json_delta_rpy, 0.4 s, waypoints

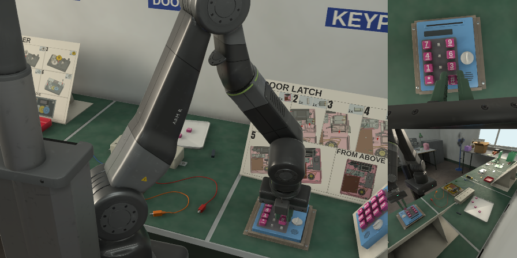R 315 -330 844, 38 -3 -92, -8 -100 0, 16. Base. Camera -589 -344 1562, 85 23 -48, 27 -96 1

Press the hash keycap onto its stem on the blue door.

{"arm": {"position": {"x": 0.8, "y": 0.9, "z": -16.1}, "grip": 0.00}}
